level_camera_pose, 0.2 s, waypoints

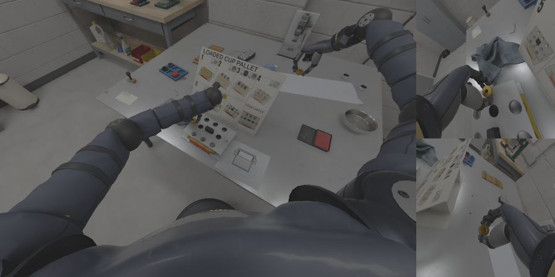R 407 372 573, 0 100 0, -60 0 80, 23, tips 15 28 124, 24 65 125, 7 67 126, -10 42 56, -22 41 51. L -75 552 442, 1 100 0, 93 0 -37, 25, tips 15 -26 124, 23 -65 125, 6 -67 125, -10 -40 65, -21 -39 58. Base. Camera 1356, 0 86 51, 100 0 0
R602593393500600500440500580023t500500500i500500500m500500500r500500500l500500500 L481638360501600500593500463025t500500500i500500500m500500500r500500500l500500500 B500500500

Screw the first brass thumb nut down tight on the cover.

R602593393500600500440500580008t502511497i499494498m499494498r500499500l501499501 L481638360500600500584500446008t502485496i499506498m500506498r500500497l501500498
